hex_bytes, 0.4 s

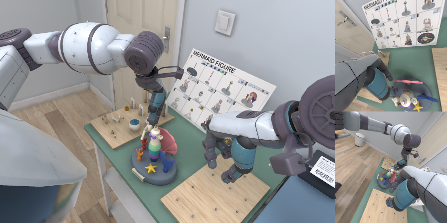R 134 336 267, 0 100 0, -52 0 85, 7, tips 21 39 153, 24 78 155, 9 54 93. L -12 452 541, -7 94 -34, -23 -34 -91, 10, tips 22 -37 153, 23 -79 154, 9 -55 93. Camera 609, 5 60 80, 100 -8 0

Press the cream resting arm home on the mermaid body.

800800800800800800F278008008008008008008008008007E1803800800800800EC3800800800800800800800800800
